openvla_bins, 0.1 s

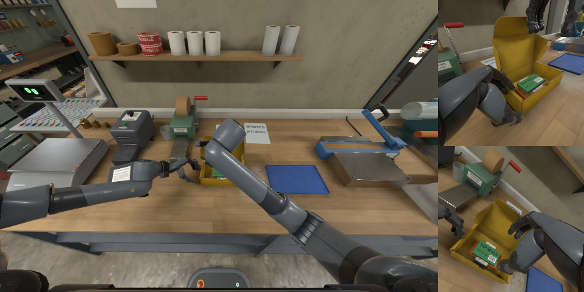R 17 30 607, 0 70 71, 5 -71 70, 62, tips 17 7 124, 27 86 125, 6 86 125, -16 86 121. L -117 133 690, 57 65 50, -38 75 -54, 50, tips 16 -14 123, 27 -80 125, 6 -80 124, -16 -80 121. Base. Head 0 46. Camera 1535, 0 -70 -72

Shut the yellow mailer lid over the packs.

128 113 122 127 128 129 165 128 128 128 128 128 128 128 128 128 128 128 128 128 128 128 128 128 128 133 128 128 128 128 128 128 128 128 128 128 128 128 128 128 128 128 128
